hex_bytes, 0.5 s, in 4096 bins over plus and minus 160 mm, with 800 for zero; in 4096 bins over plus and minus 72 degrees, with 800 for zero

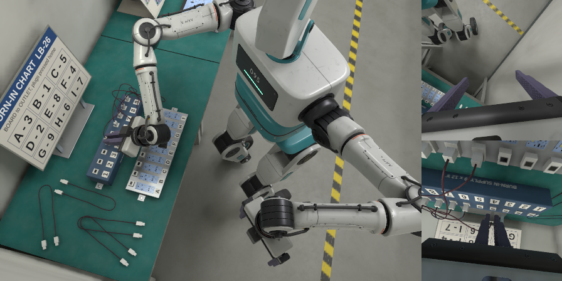R -339 1087 512, -76 61 22, -27 2 -96, 12. L 142 923 150, 0 100 0, 50 0 -87, 128. Base. Camera 1183, 2 91 42, 100 -2 0

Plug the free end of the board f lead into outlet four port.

842801835800800800FFF800800800800800800000800800800
